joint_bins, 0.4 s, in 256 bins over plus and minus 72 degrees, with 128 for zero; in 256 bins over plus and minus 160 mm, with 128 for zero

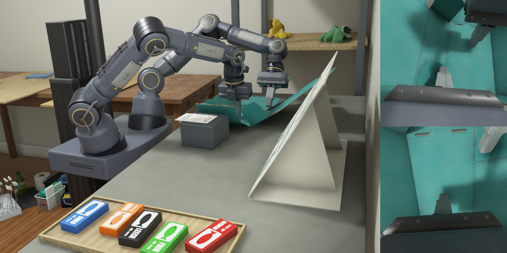R joints -25 55 24 75 -31 64 -32, 466 133 816, 0 17 -99, 100 -2 0, 0. L joints 31 42 31 71 -6 74 -95, 553 234 836, -1 -58 -82, -100 1 0, 0. Torso joints 357. Base. Camera 950 -1160 1237, -44 84 -31, 89 45 -6

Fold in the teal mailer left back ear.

128 128 128 128 128 128 128 0 138 120 129 125 130 140 120 1 128 128 128 128
